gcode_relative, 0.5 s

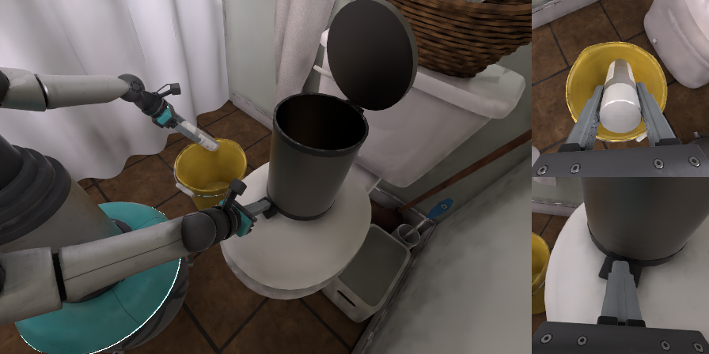R 397 121 446, 57 60 -56, 73 -68 1, 0. L 167 405 424, 55 18 -81, 37 -93 5, 43. Camera 365 -201 966, 5 62 -78, 100 -1 6

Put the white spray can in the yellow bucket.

T1 G91 G1 X0.0 Y0.0 Z0.0 A0.0 B0.0 C0.0 S0.4
T2 G91 G1 X-18.4 Y-5.4 Z-114.5 A1.6 B13.3 C3.4 S33.6
